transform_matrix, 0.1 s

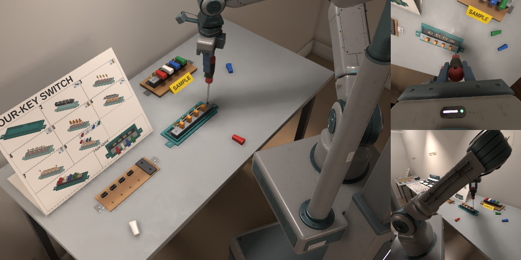R 434 264 209, 0 0 -100, 82 -57 0, 31. Base. Camera -538 646 1076, 63 -22 -75, -33 -95 1
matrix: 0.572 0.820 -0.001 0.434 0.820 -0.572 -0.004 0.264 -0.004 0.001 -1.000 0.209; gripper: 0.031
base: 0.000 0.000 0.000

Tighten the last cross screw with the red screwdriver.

matrix: 0.700 0.714 -0.002 0.434 0.714 -0.700 -0.004 0.264 -0.004 0.001 -1.000 0.205; gripper: 0.022
